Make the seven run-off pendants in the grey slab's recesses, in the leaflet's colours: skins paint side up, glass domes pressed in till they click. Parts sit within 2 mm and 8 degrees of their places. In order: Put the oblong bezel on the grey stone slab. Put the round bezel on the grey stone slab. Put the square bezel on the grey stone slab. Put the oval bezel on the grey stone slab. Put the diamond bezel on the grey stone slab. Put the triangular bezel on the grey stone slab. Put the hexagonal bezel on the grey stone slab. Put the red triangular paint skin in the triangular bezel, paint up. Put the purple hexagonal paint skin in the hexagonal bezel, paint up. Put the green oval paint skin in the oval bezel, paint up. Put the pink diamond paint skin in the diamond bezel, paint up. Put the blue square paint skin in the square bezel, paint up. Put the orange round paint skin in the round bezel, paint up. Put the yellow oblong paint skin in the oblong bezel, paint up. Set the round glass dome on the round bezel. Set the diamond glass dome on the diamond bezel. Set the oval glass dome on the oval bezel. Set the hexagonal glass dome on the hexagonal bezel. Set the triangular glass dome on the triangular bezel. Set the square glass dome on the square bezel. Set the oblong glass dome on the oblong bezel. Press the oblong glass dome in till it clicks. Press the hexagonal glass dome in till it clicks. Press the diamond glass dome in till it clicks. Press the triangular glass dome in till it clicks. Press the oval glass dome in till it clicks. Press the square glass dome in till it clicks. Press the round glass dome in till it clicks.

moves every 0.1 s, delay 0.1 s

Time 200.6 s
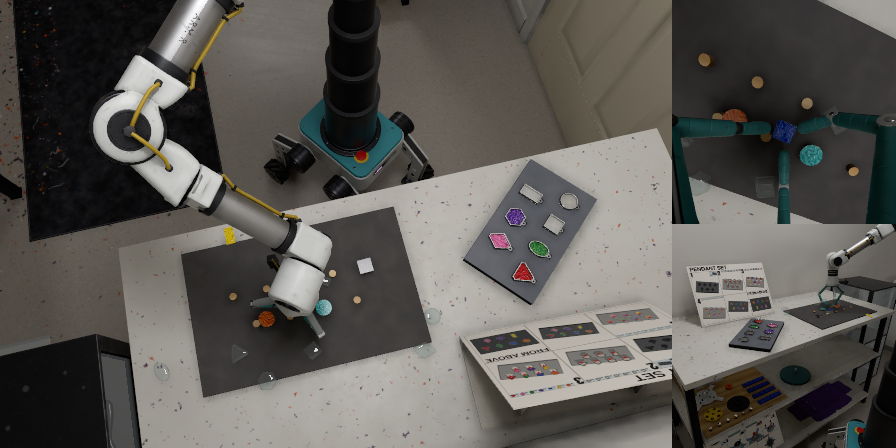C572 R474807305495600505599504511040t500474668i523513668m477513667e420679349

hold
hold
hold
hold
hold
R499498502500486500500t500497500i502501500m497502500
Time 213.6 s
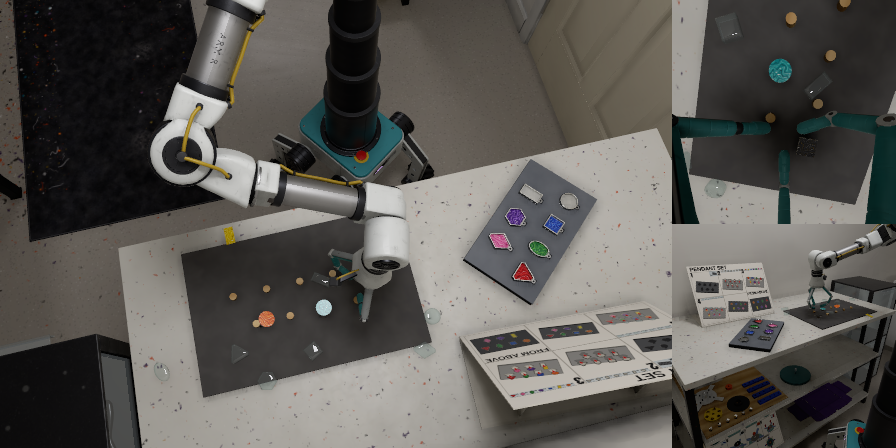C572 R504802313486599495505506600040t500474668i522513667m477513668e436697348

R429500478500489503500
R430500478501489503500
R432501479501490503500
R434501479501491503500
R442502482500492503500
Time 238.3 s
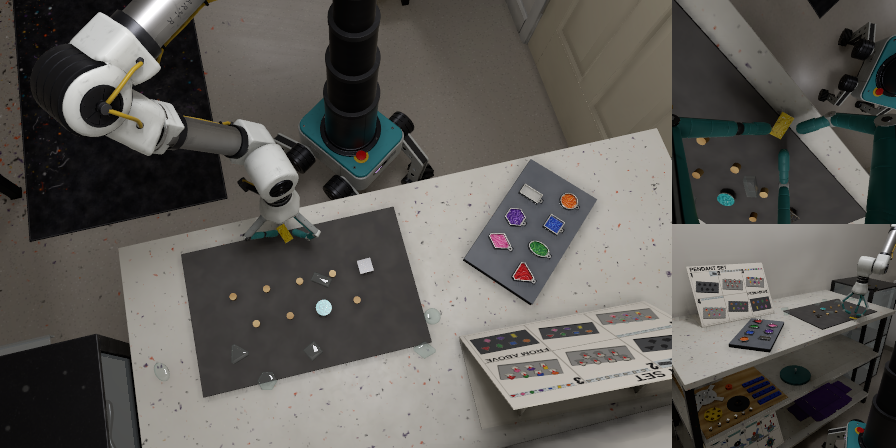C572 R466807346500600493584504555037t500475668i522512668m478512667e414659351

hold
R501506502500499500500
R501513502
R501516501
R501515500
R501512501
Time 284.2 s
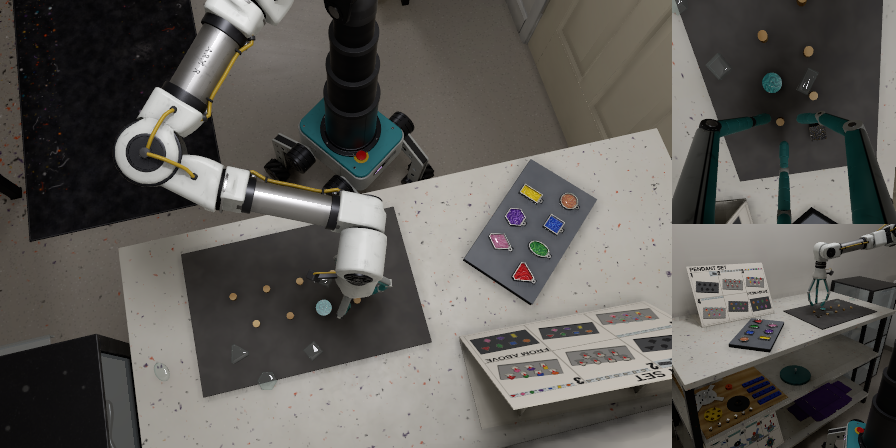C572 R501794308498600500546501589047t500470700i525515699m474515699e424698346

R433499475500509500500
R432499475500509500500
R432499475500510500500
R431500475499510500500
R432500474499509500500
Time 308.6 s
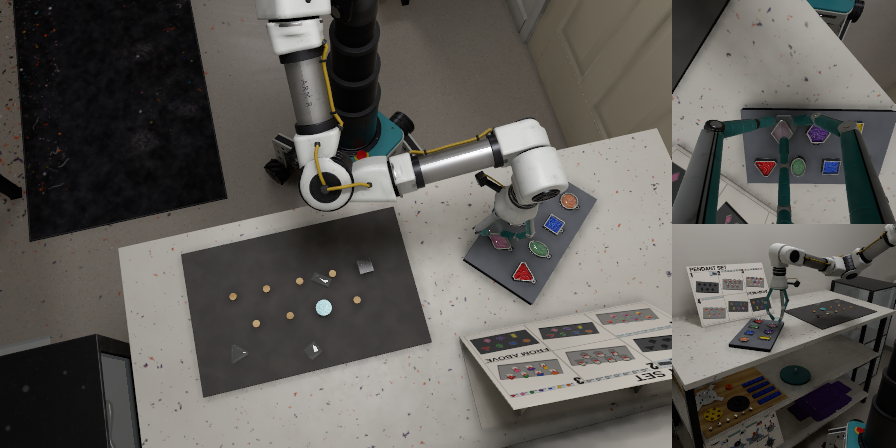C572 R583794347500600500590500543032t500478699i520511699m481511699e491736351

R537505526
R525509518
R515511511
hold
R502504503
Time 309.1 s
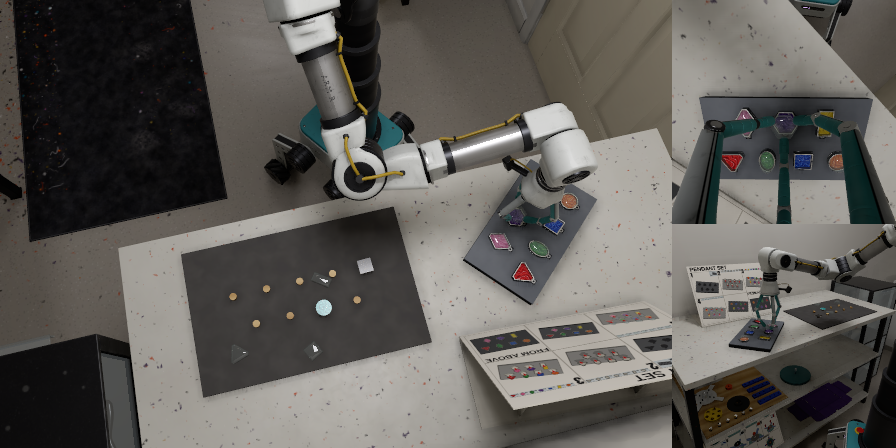C572 R596797355500600500590500543032t500478699i520511699m481511699e505737357

hold
hold
R500499501
Rm513494496
hold
hold
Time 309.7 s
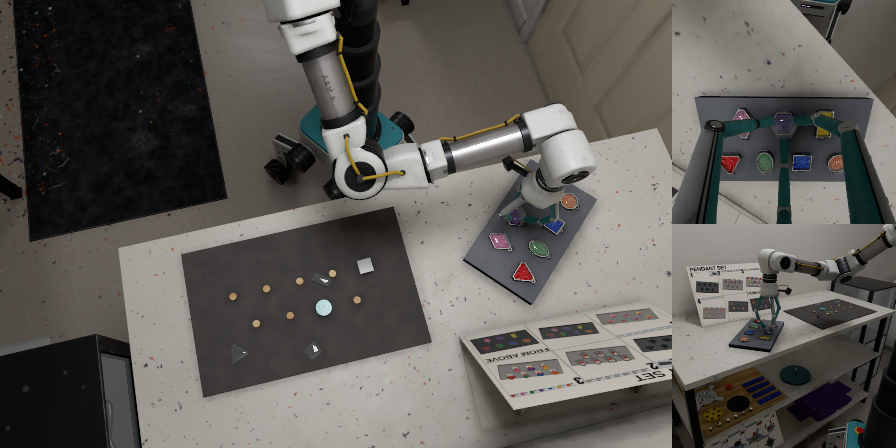C572 R596798355500600500590500543032t500478699i520511699m482511699e505738358

hold
hold
R500499501
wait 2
R500501501500502500500
R500504500500503500500
R500506500i486493495m512493496
R500506500
R500505501
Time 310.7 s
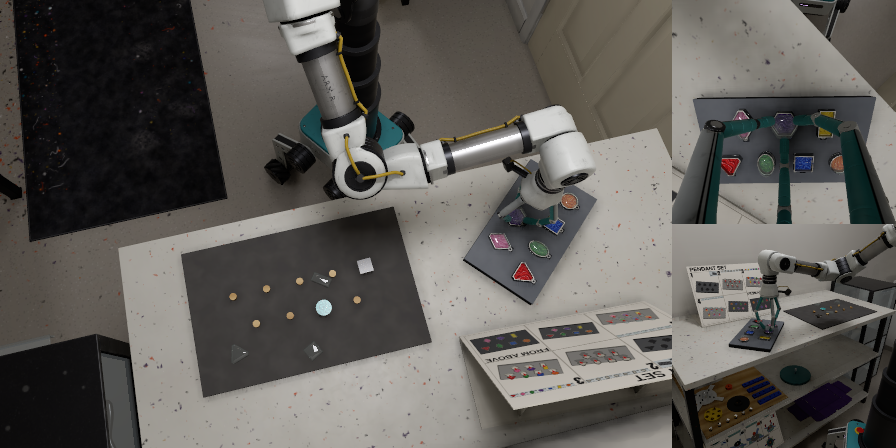C572 R596800355500600500591500541032t500478699i520511699m482511699e505738358

hold
R500502502
hold
hold
hold
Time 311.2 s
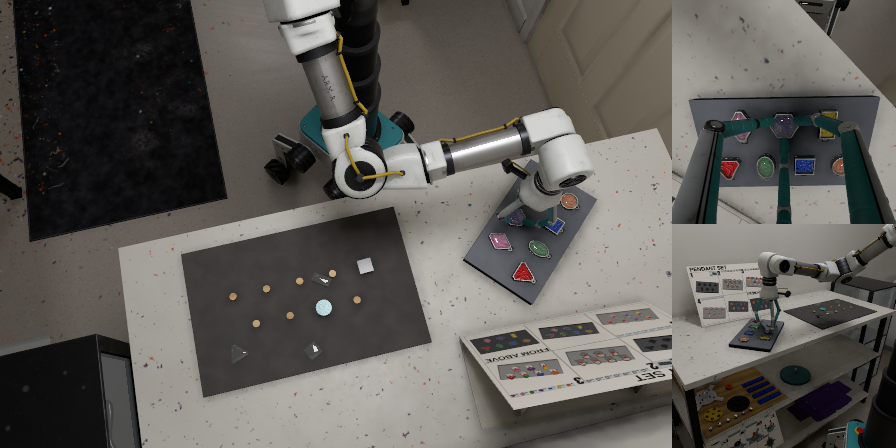C572 R596801355500600500592500540032t500478699i519511699m481511699e505739358

hold
Rt500507498i490495497m510495497
Rt500502499i497498499m503498499
R500499501t500499500i501500500m499500500
Rt500499500i501501500m499501500
Rt500498500i501501500m499501500
Rt500498500i502501500m498501500
Rt500497500i502501500m498501500
Ri502501500m497501500
Ri502501500m498501500
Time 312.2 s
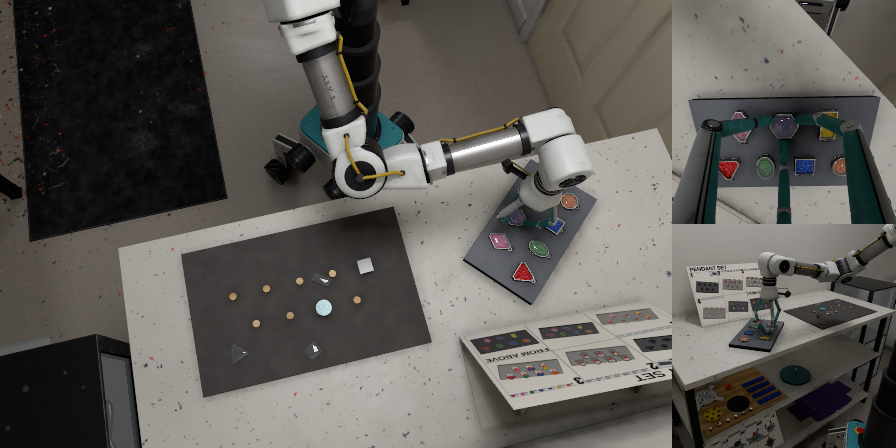C572 R596801355500600500592500540040t500473699i523513699m478513699e505739358

Rt500499501
Rt500499501
Ri501500501
Rm499501500
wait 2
R498489501t500501500i499500500m501499501
R494481499
R480478491500501500500m501499500
R465482484500503500500
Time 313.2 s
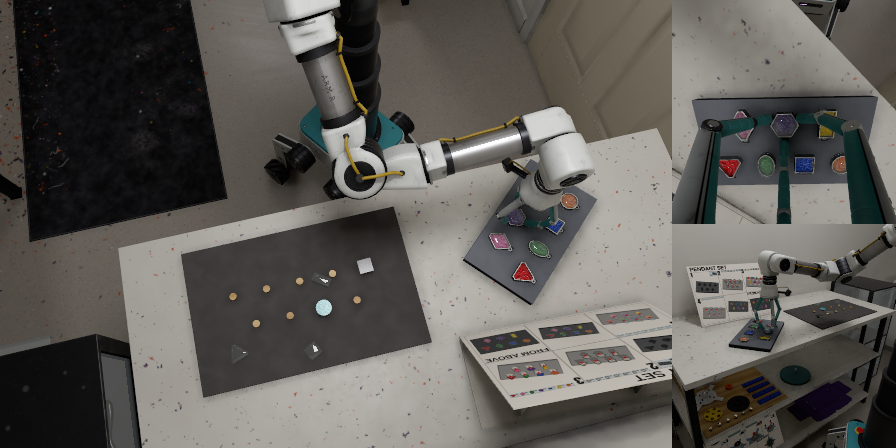C572 R596799355500600500592500540043t500473700i524514700m476514700e505738358

R449488477500504500500
R441492473500504500500
R437494470500504501500
R435495470500504501500
R435496470500505501500
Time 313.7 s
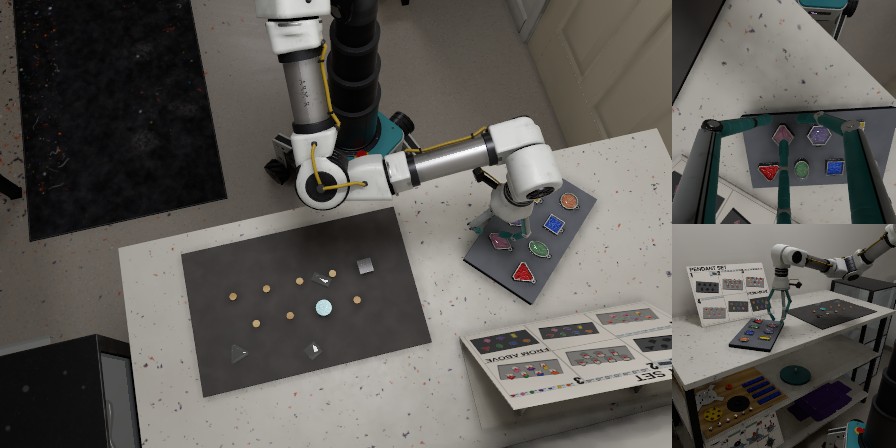C572 R577794345501600500593499536043t500473699i524514700m476513699e486737352

R435497470500505500500
R435497470500505500500
R435497470500504501500
R435497470500504501500
R435497470500504501500
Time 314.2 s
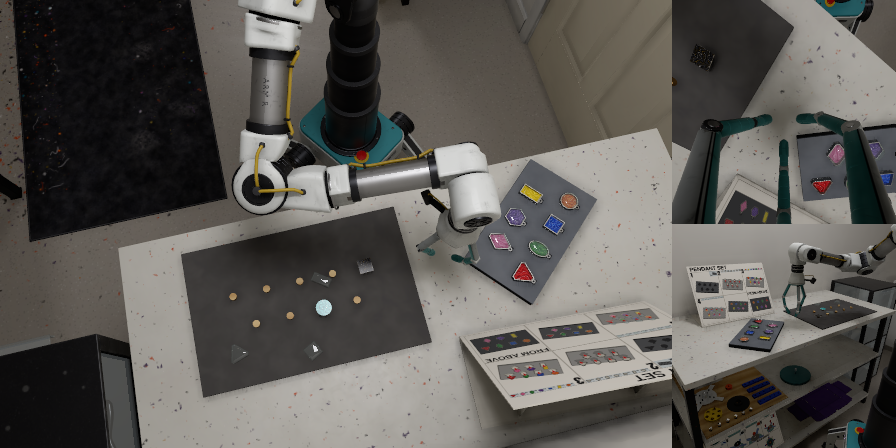C572 R550793332501600500596499530043t500473699i524514700m476513699e460732348

R435498470500504500500
R435498470500505500500
R435498469500505500500
R436498469500505500500
R435499470499504500500
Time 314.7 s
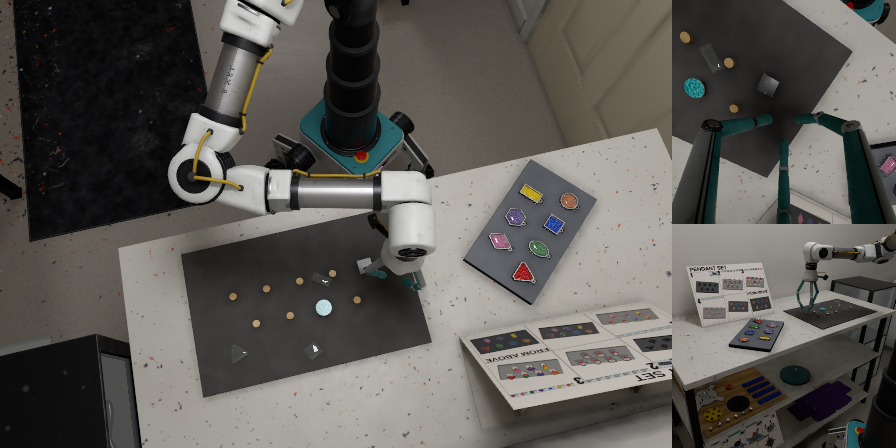C572 R524793319500600500597500523043t500473699i524514700m476513699e436718347

R435499470499504500500
R435499470500504501500
R436499469500505501500
R436500469500505500500
R436500469499505500500
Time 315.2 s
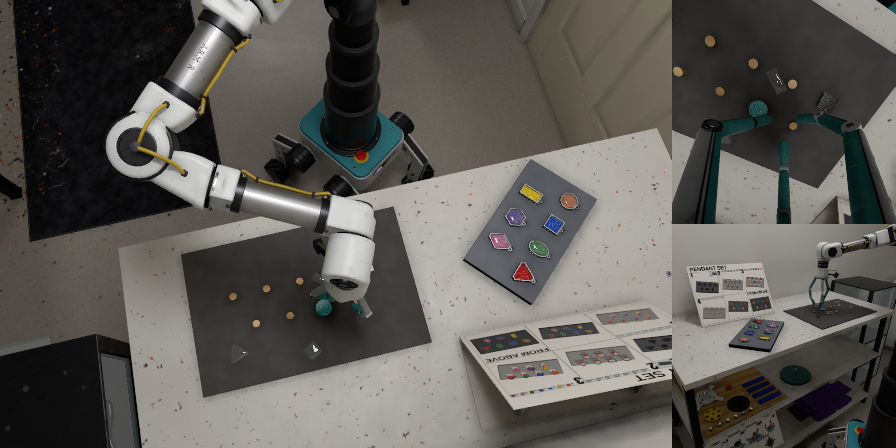C572 R497794306500600500598500517043t500473699i524514700m476513699e420695348

R435500470499504500500
R435500470500504500500
R435501469500504500500
R435501470500505500500
R437502471499505500500
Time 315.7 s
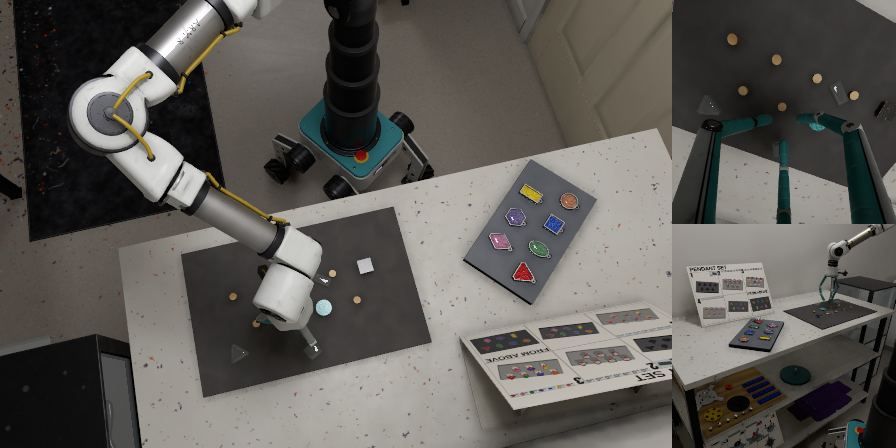C572 R471795293500600500599500511043t500473699i524514700m476513699e417671348

R439502472499504501500
R447502476499503501500
R456502480500503501500
R467503486
R477504492500502500500
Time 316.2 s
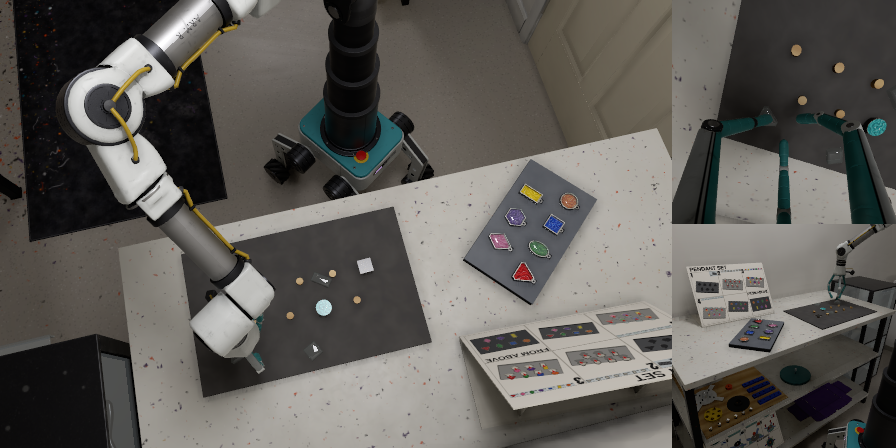C572 R448797281500600500600500506043t500473699i524514700m476513699e417666348

R487503496
hold
hold
hold
hold
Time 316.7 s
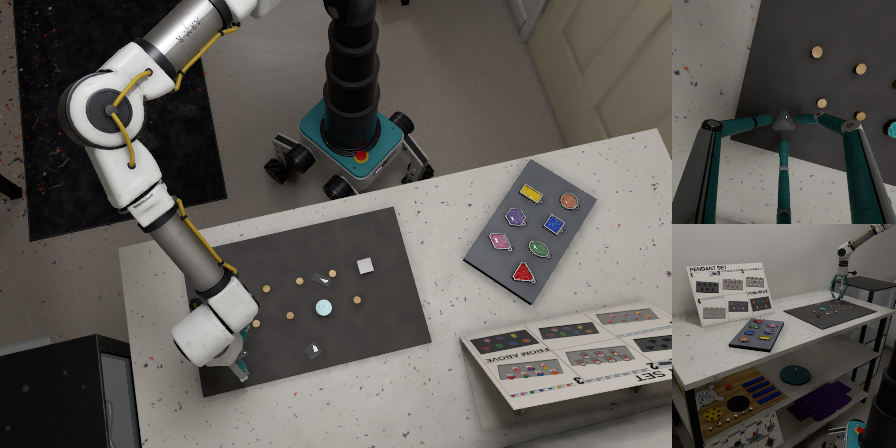C572 R442798278500600500600500504043t500473699i524514700m476513699e417668348

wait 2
R501505501
R502511500500499500500
R502515500
R501513500
R500511501
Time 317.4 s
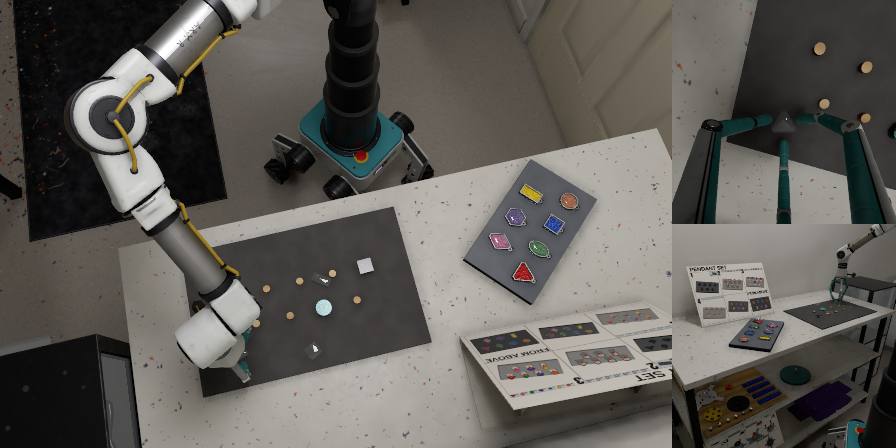C572 R442802278500600501600500505043t500473699i524514700m476513699e416672348

R500507501
R500504502
hold
hold
hold
hold
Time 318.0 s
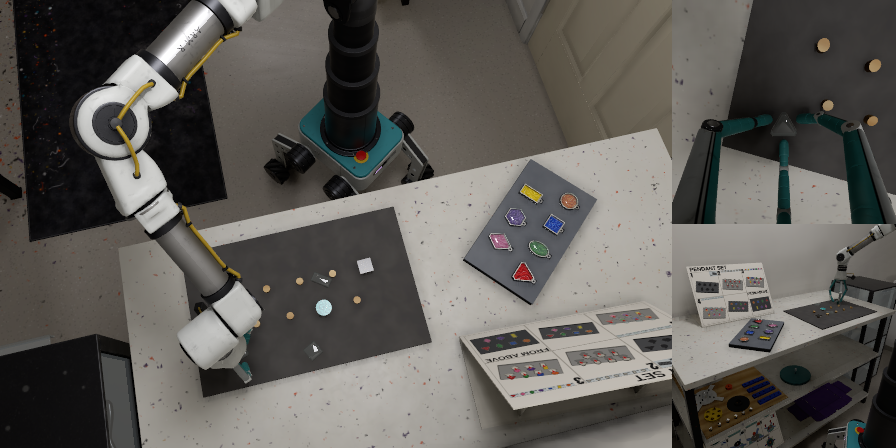C572 R442805278500600500600500505043t500473699i524514700m476513699e416676348

Rt500503500i497498500m502499500
Rt500508500i492495500m507496500
Rt500512500i489494500m510494500
Rt500503499i495497498m504498499
Rt500507498i490494497m509495497
Rt500511496i486492494m514492495
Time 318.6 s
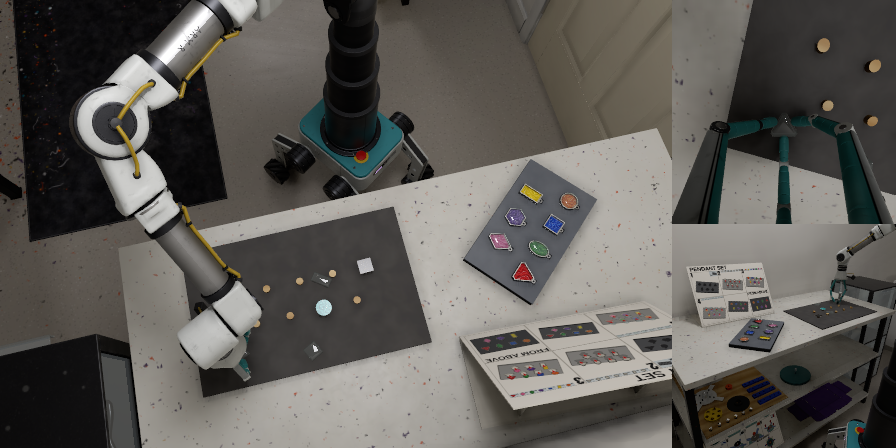C572 R442805278500600500600500505026t500481700i517510700m483510700e416676348

hold
hold
hold
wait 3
R501489502
R504481503
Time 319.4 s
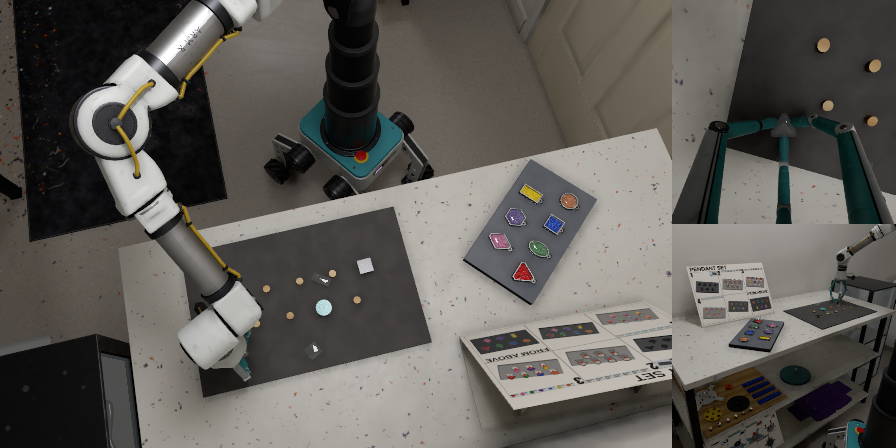C572 R442805278500600500600500505024t500482699i515509699m484509699e416676348

R517476506499502500500
R534477511499504500500
R551482516500506500500
R562487519500508500500
R568490521500508500500
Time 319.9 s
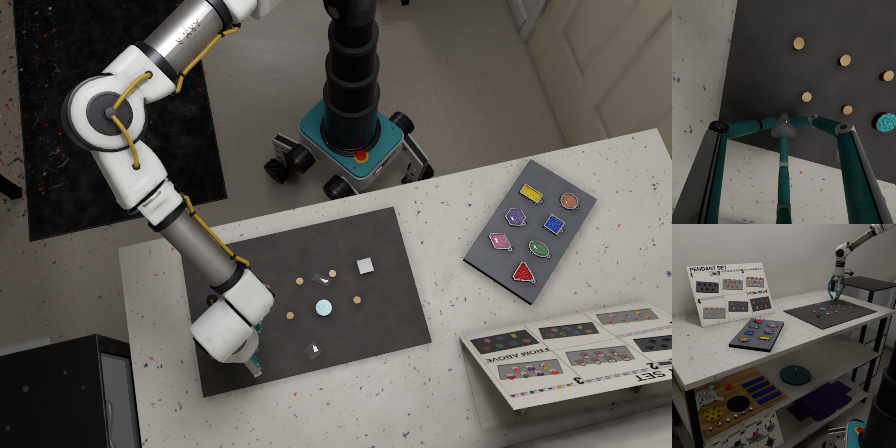C572 R451798280500600500600500501024t500482699i515509699m484509699e417671348

R570492521500509500500
R571493521500509500500
R572494521500509500500i488492496
R572494521500509500500
R572494521500508500500
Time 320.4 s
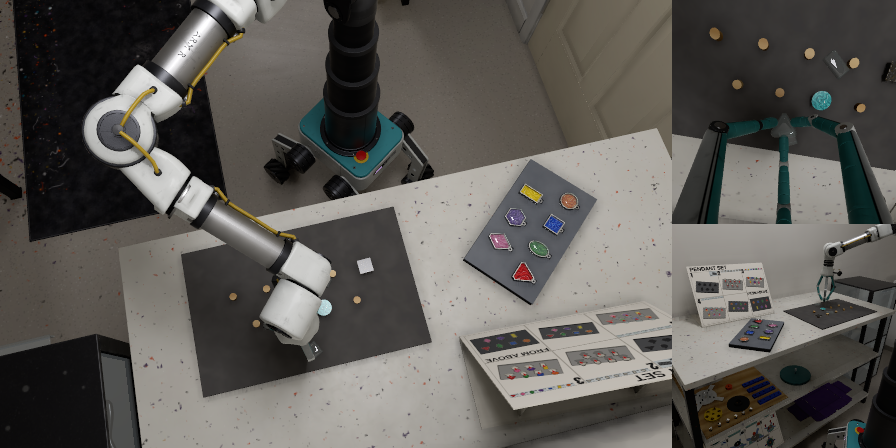C572 R479795289500600500599501489024t500482699i515509699m484509699e418687348

R572495522499508500500
R572495522499508500500
R572495521499509500500
R572495521500509499500
R572496521500509499500
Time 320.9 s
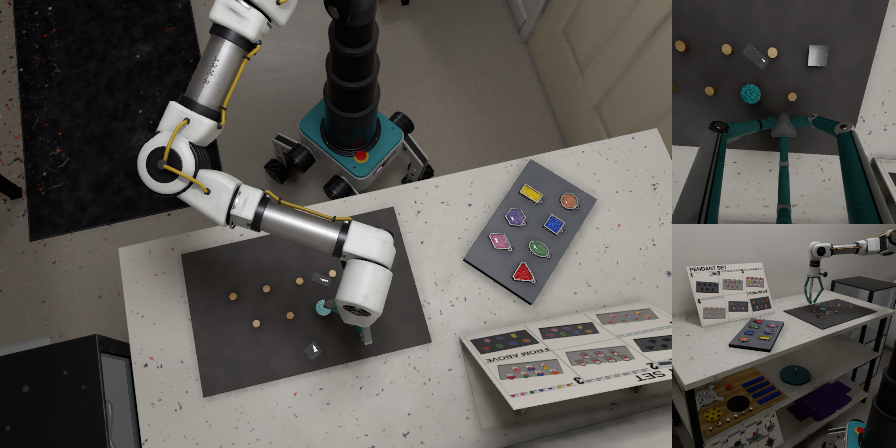C572 R508794297499600500597501477024t500482699i516509699m484509699e432711346

R572497522500508500500
R572497522499508500500
R572498522499508500500
R572498522499509500500
R571498521500509500500
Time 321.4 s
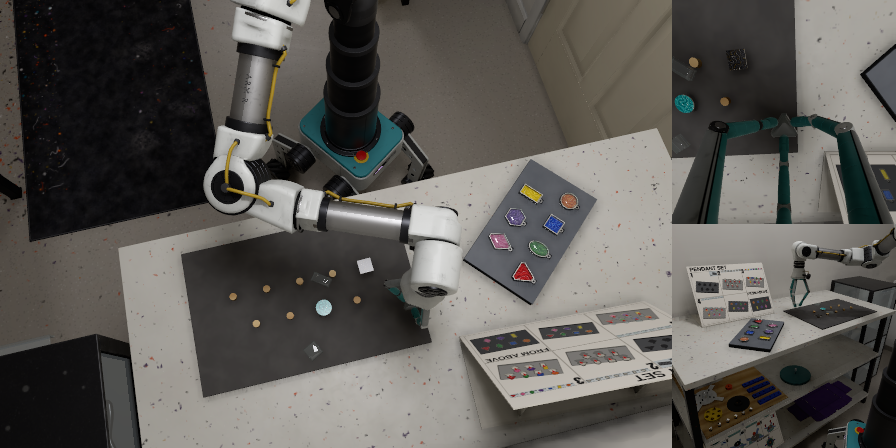C572 R538793305500600500594500466024t500482699i516509699m484509699e455726345

R572498521500509500500
R572498522499508499500
R572499522499508500500
R571499522499508499500
R569500521499508500500
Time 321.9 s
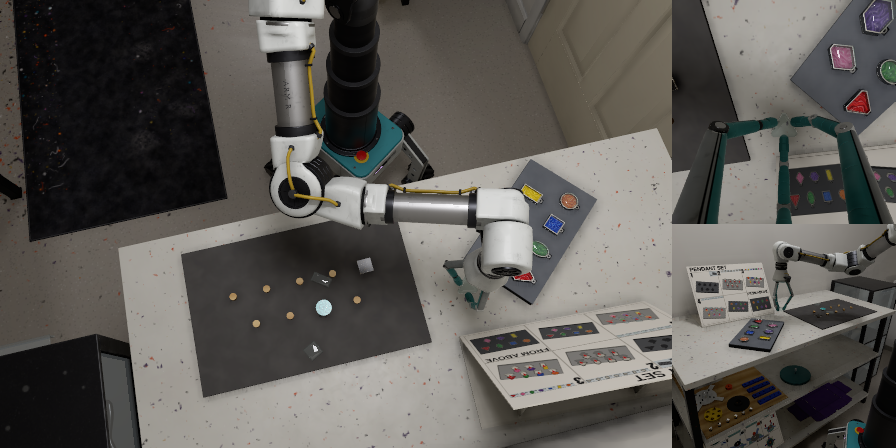C572 R567793313500600500589500454024t500482699i516509699m484509699e483733347

R566501520499508500500
R557503518499507500500
R547505515500506499500m513491495
R532509511
R519511507
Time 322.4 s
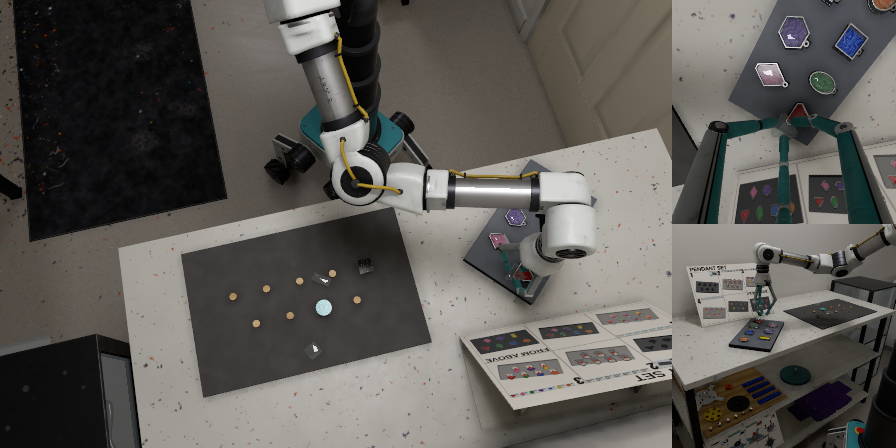C572 R593795321499600500583501445024t500482699i516509699m484509699e508732353

R508509504
hold
hold
hold
hold
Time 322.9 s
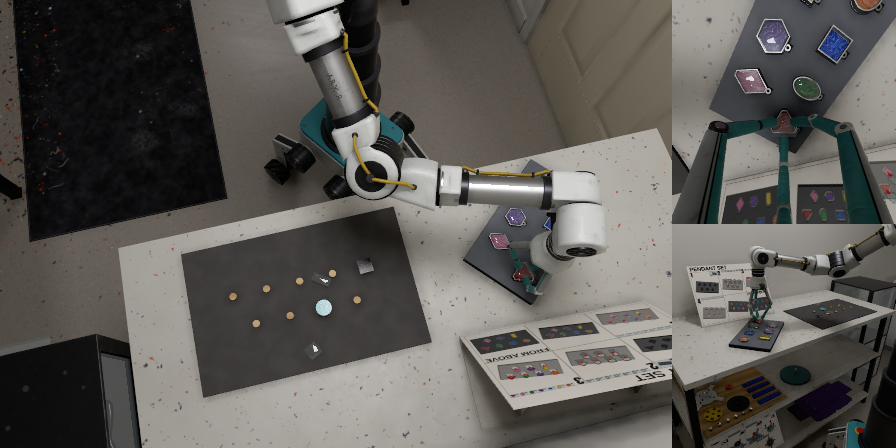C572 R598798322500600500583500444024t500482699i516509699m484509699e512732355

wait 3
R500503501500501500500
R500506501500502500500e502498499
R500508501e502499499
R500505501
hold
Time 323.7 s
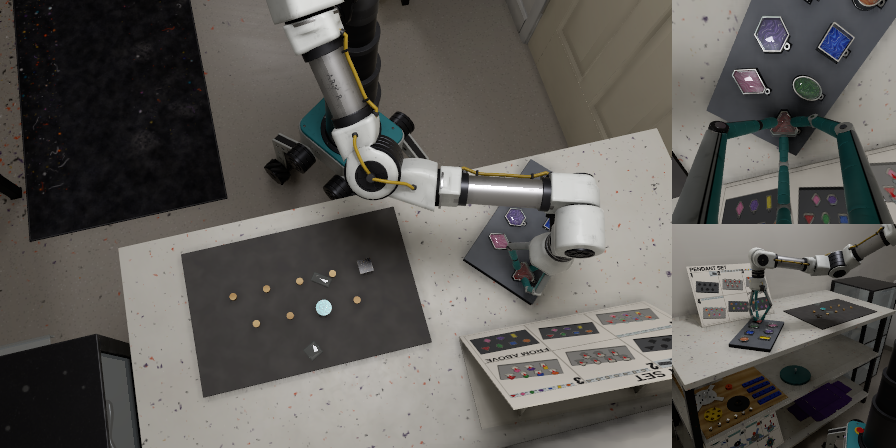C572 R598800322500600500582500442024t500482699i516509699m484509699e512732355

R500500501
hold
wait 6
Rt500505499i494496498m507496498
Rt500501500i500500501m500500501
Rt500499500i501500500m499500500
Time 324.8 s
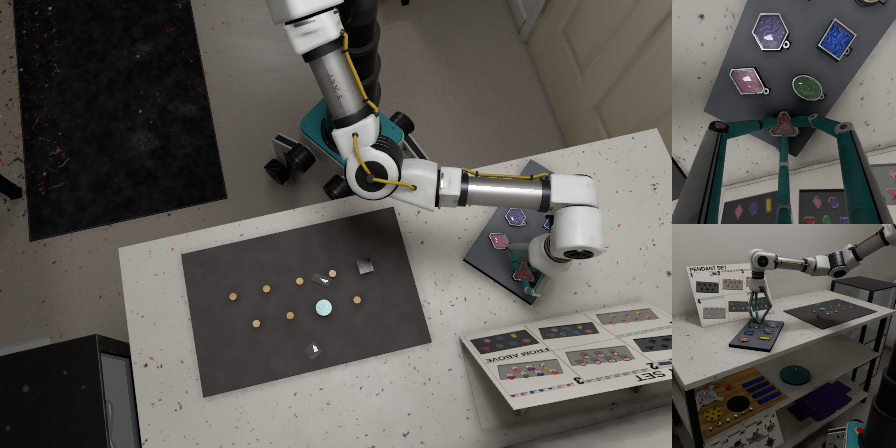C572 R598801322500600500582500442024t500482699i516509699m484509699e512732355

Rt500498500i501501500m499501500
Ri502501499m498501499
Rt500498500
Rt500498500i503502500m498501500
Rt500497500m498501500
hold
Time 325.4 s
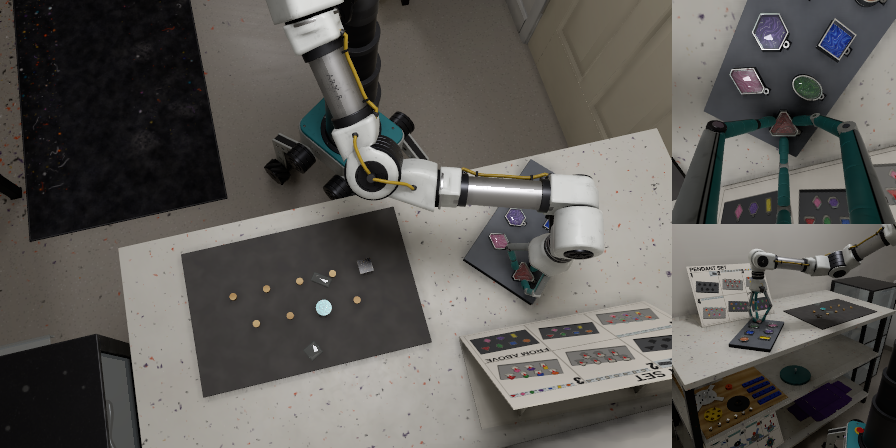C572 R598801322500600500582500442032t500478699i520511699m481511699e512732355

Rm499501500
Rt500499500
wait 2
R498490501t500494500i506503500m494503500
R494482500t500493500i507504500m493504500
R480478494499499500500
R464481488500497501500
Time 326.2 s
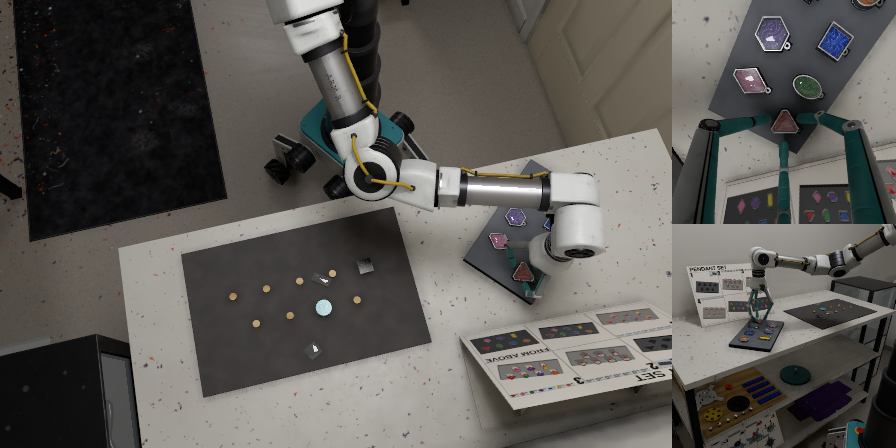C572 R597798322500600500582500442048t500470699i526515699m474515699e511732355

R449486483500496501500
R440491480500495500500
R435493478500495500500
R433495478500495500500
R433496477500495501500
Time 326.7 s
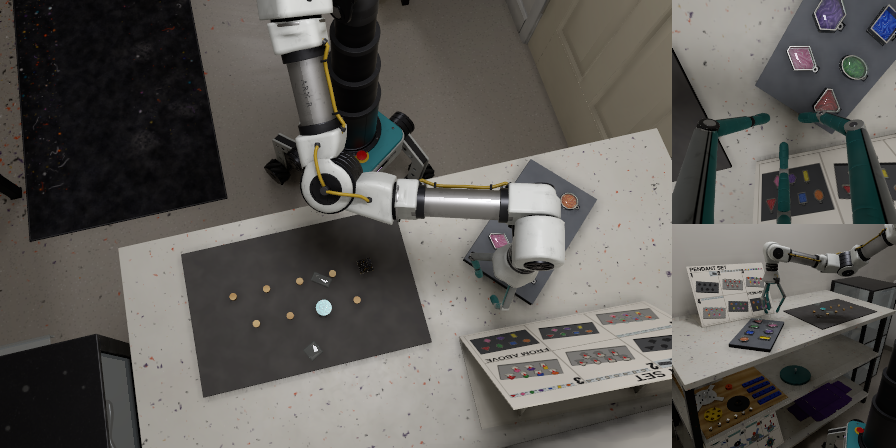C572 R575794314500600500585500447050t500469699i527516699m473516699e493733349

R433497478500495501500
R433497478500495501500
R433498478500495500500e440484493
R432498478500495500500
R433498477500495500500
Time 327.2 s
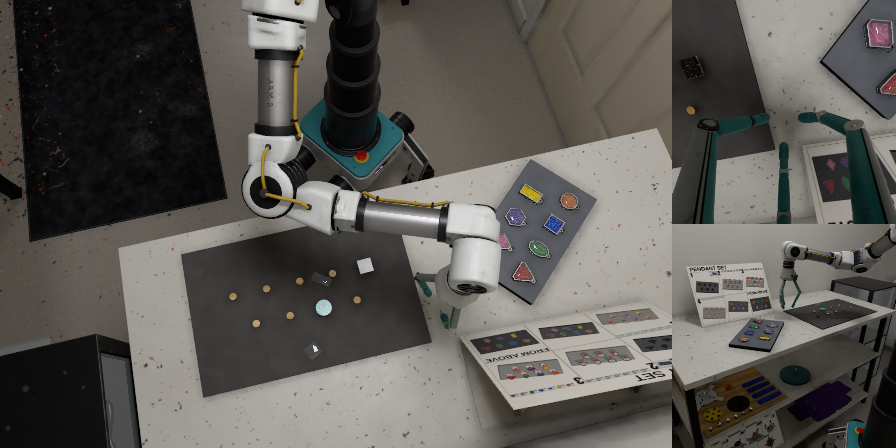C572 R548793304500600499588500453050t500469699i527516699m473516699e468730345

R433499478501495500500
R433500477501495500500
R433501477500495500500
R433501478500495501500
R433501478500495501500
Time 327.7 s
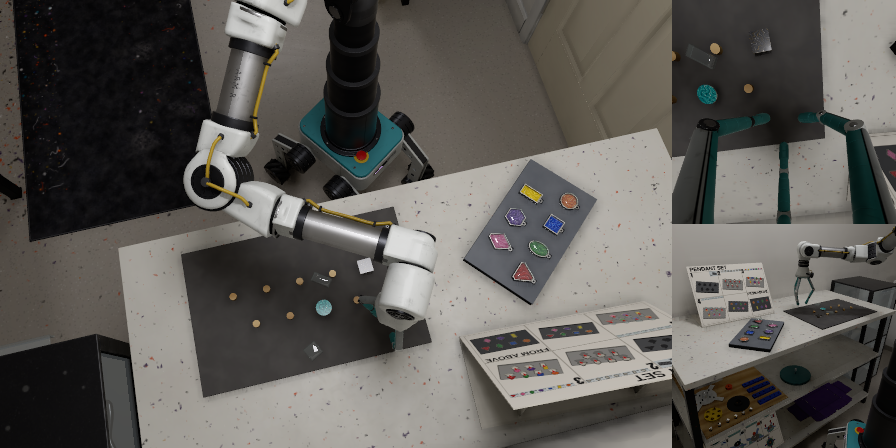C572 R520794294500600500592500460051t500469699i527516699m473516699e445721345

R434501478500495500500
R435502478500496500500
R439503479499496500500
R447503482499496500500
R456504486
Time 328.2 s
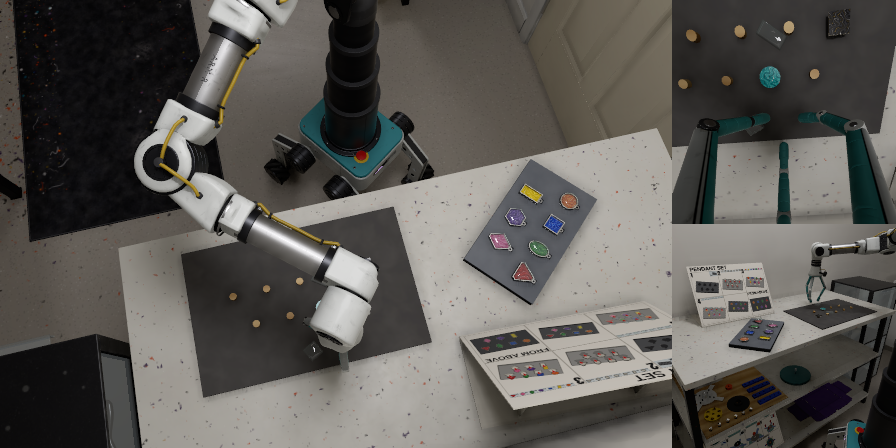C572 R494796284500600500594500466051t500469699i527516699m473516699e429708347

R467504490500498500500
R477504494
R487503497500499501500
hold
hold
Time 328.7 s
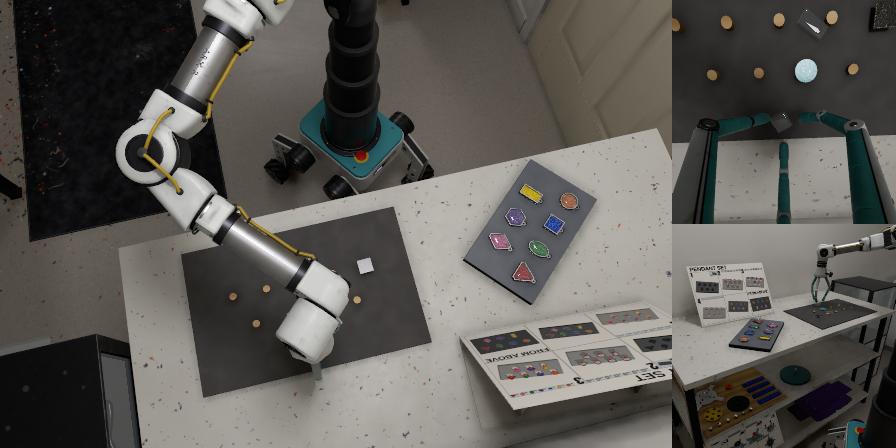C572 R483798280500600500595500468051t500469699i527516699m473516699e424702348

hold
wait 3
R498505500
R497512499
R498515500
R499514501
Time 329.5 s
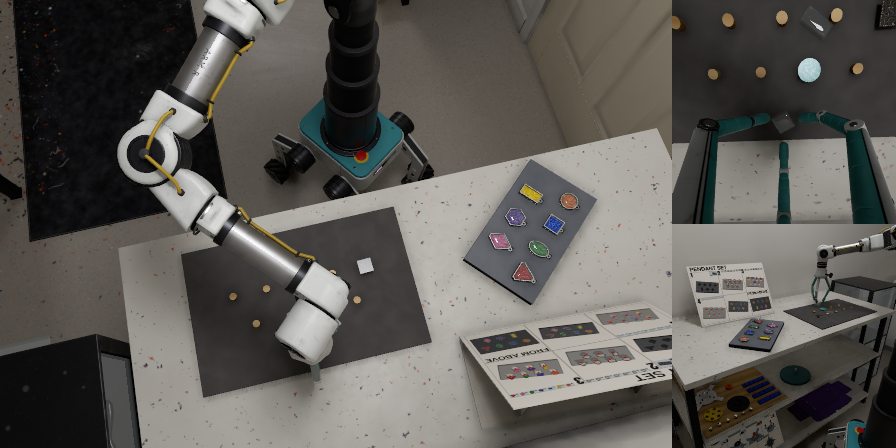C572 R482800280499600500595501468051t500469699i527516699m473516699e424703348

R500511501
R500508501
R500505501
hold
hold
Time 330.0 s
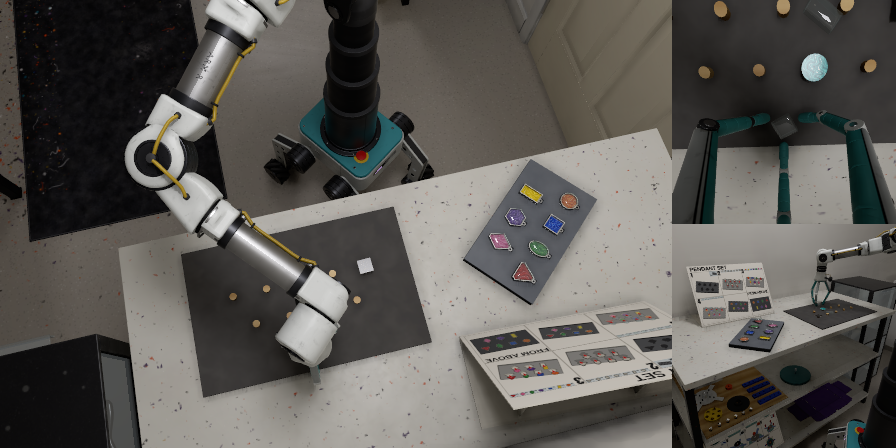C572 R482805279499600500595501468051t500469699i527516699m473516699e425707348

hold
hold
Rt500505500i495497500m504498500
Rt500510500i491495500m509495500
Rt500511500i490495500m510495500
Rt500502499i496498499m503498499
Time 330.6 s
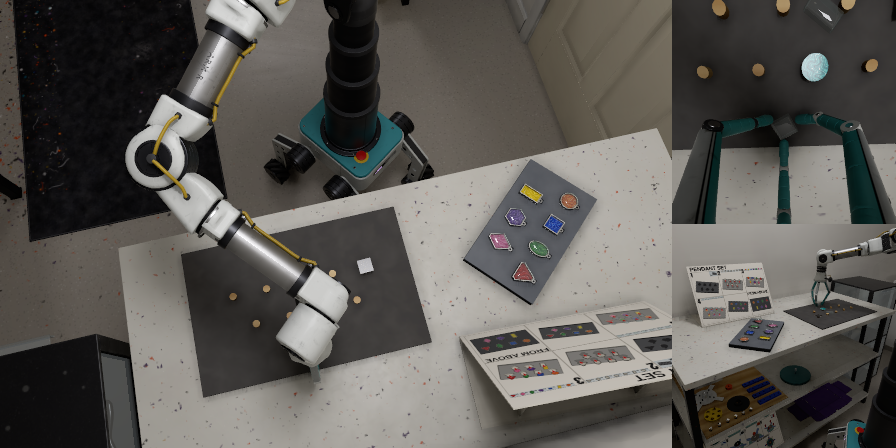C572 R482805279499600500595501468036t500476699i521512699m478513699e425707348

Rt500505498i493496497m507495497
Rt500508497i490494496m511493496
Rt500506499i493496498m508495498
hold
hold
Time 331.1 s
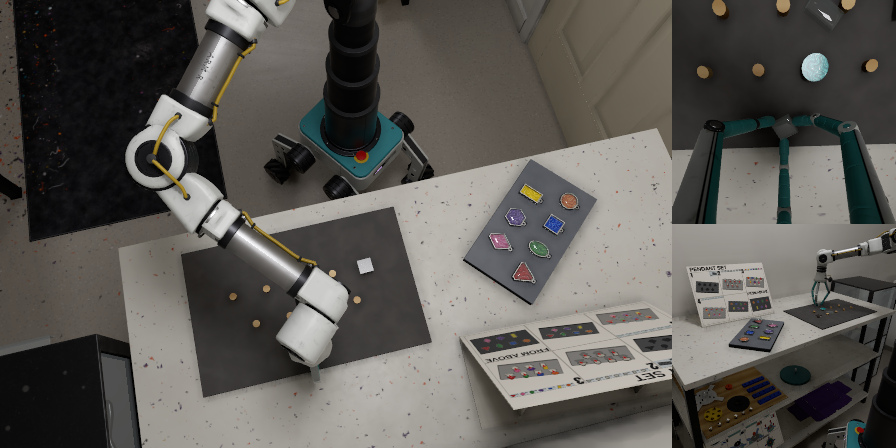C572 R482805279499600500595501468032t500477699i518510698m480512699e425707348

Rm507494498
hold
hold
R501490502
R503482504
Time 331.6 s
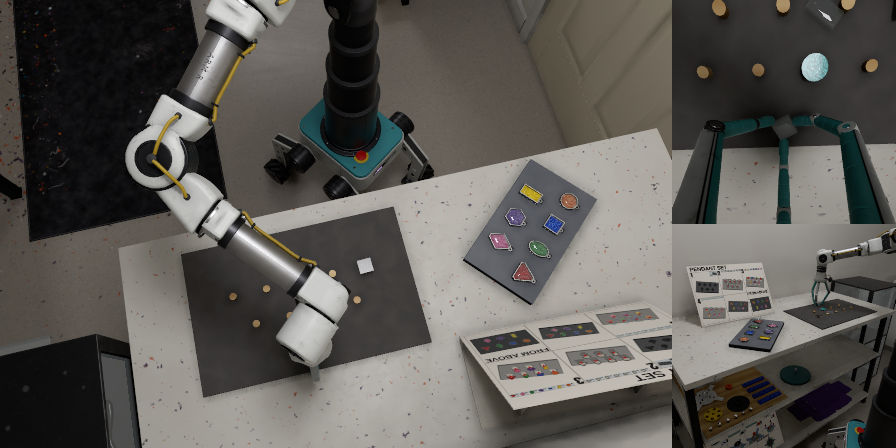C572 R482805279499600500595501468032t500477699i518510698m480511699e425707348

R515477509
R528478517500499499500
R544483524500498499500
R554487529
R560491532500497500500
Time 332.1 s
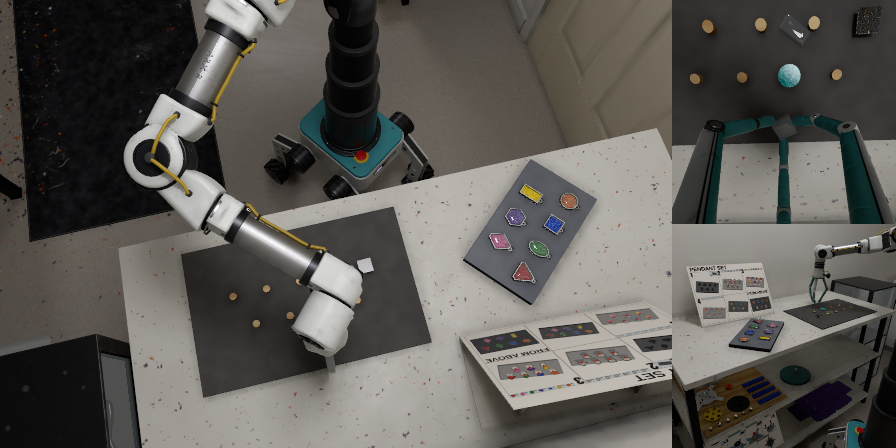C572 R492798284500600500595500470032t500477699i518510698m480511699e426705347

R562492534500497500500i495497499
R563493535500497500500
R563493534500497500500
R563494534500497500500
R563494534500497500500
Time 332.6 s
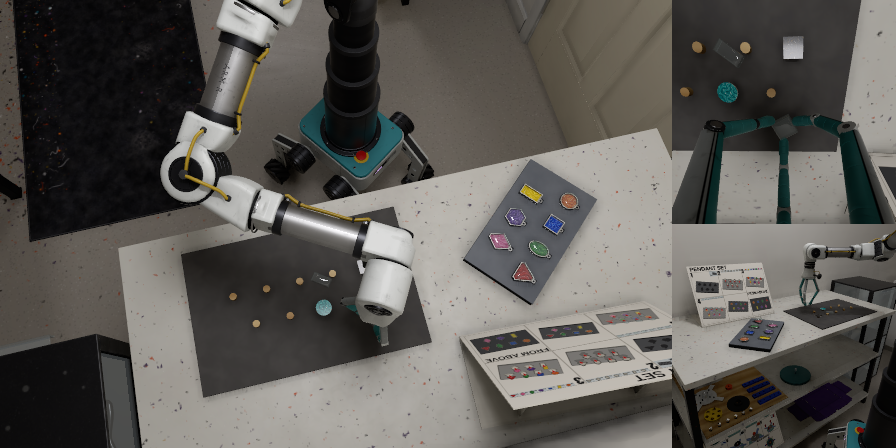C572 R517796298500600500596500473032t500477699i518511699m480511699e437717346

R563495534500497500500
R563495534500497500500
R563495534500497500500
R563496534
R563496534500497499500
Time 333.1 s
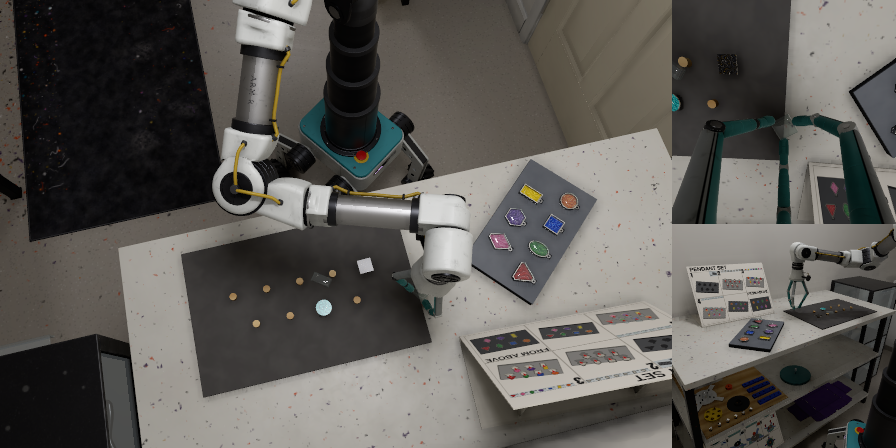C572 R543794311500600500597500477032t500477699i518511699m480511699e456727346

R563497534
R563497534500497499500
R563497534499497500500
R563497534499497500500
R563498534499497500500
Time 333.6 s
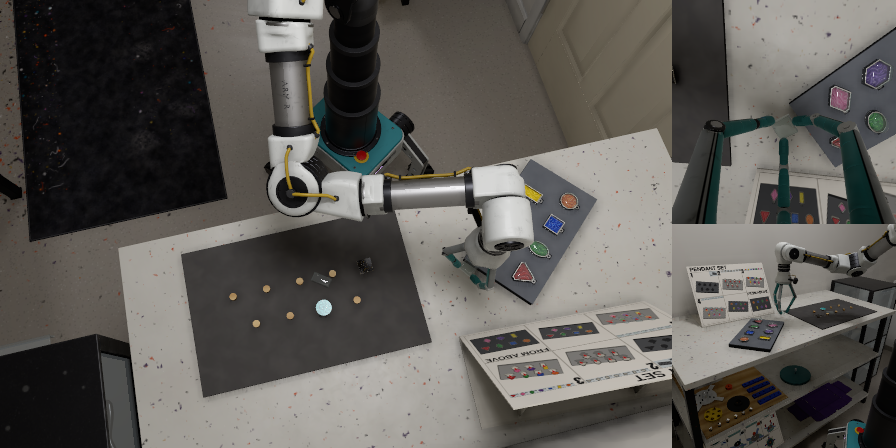C572 R568794325500600500598500481032t500477699i518511699m480511699e478734348

R563498534500497500500
R563498534500497499500
R563499534500497499500t500506498i496496498m507494497
R562500534499497499500
R560500533499497499500
